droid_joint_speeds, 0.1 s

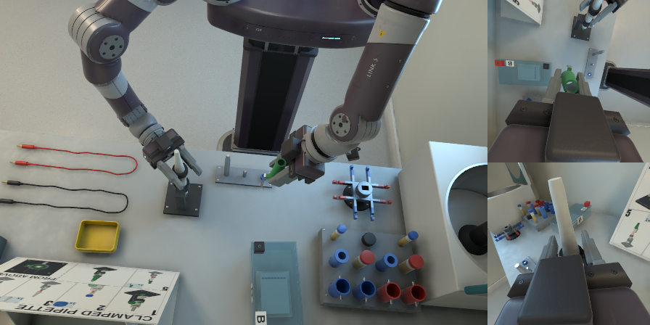R joints 45 94 10 88 -90 -80 -11, 415 -233 954, 67 73 -17, 74 -68 0, 48. L joints -17 41 13 96 -129 -32 62, 460 -34 1107, -1 -43 -90, -100 1 0, 29. Torso joints 922. Base. Camera 830 -137 1809, -48 4 -88, -6 99 8

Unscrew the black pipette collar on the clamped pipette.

[0.00, 0.01, -0.06, -0.10, -0.03, 0.00, 0.16, 0.49, -0.01, 0.00, 0.00, 0.00, 0.00, 0.00, 0.01, 1.00, 0.000, 0.000, 0.000, 0.00]
